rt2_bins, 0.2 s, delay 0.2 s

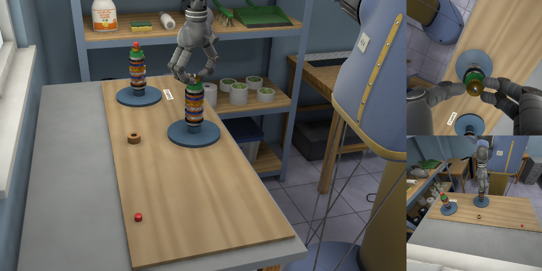R 614 -136 197, 1 1 -100, 84 54 1, 29, tips 0 -27 158, 15 25 160, -15 23 159. Base. Camera 731 974 668, -11 -85 -51, -99 12 2

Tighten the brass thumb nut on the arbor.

0 128 128 128 127 128 200 197 128 128 128 128 128 128 128 128 128 128 128 128
